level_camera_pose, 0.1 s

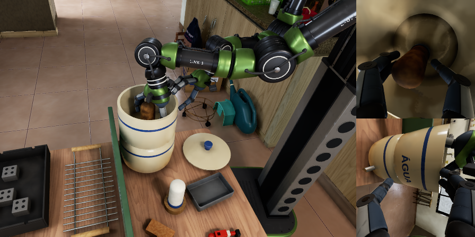R 55 560 733, -70 46 -55, -36 -89 -28, 96, tips 0 -57 146, 12 56 146, -12 56 146. L -45 577 650, -22 96 18, 75 28 -60, 64, tips 0 41 146, 12 -40 147, -12 -40 147. Base. Camera 806, 7 67 74, 100 -10 0
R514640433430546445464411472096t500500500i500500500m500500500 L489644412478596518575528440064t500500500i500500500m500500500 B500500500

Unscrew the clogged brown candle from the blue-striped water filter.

R514644434432550447460414469081i500472500m500473500 L488644412493596527524528407064t500501500i500499500m500499500
